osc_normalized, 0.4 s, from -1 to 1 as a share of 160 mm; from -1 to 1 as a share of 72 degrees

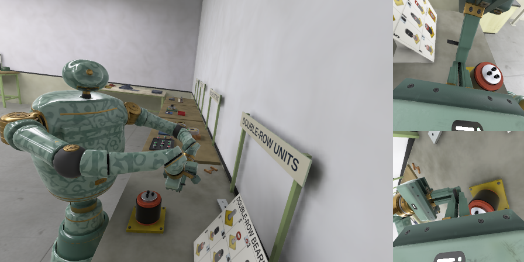R 519 97 205, -20 54 -82, 28 -77 -58, 5. L 512 116 183, 29 -77 -57, -94 -35 -1, 6. Base. Camera 912 -508 667, -47 83 -29, 84 52 13

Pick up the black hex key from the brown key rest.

[0.000, 0.000, 0.000, 0.000, 0.000, 0.000, 1.00, 0.004, 0.000, 0.001, 0.000, 0.000, 0.000, 0.46, 0.000, 0.000, 0.000]
